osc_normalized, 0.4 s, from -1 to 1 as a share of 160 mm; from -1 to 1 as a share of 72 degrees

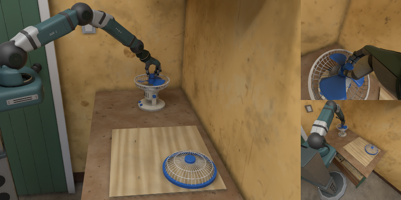R 794 133 204, 5 24 -97, 99 -17 1, 23, tips 15 28 124, 24 66 126, 6 65 125. Base. Camera -33 -1189 777, 47 77 -43, 85 -52 1

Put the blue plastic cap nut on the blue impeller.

[-0.004, -0.007, -0.004, 0.168, -0.025, -0.186, 0.43, -0.008, -0.072, 0.014, -0.001, 0.049, 0.008, 0.001, 0.046, 0.005, 0.000, 0.000, 0.000]
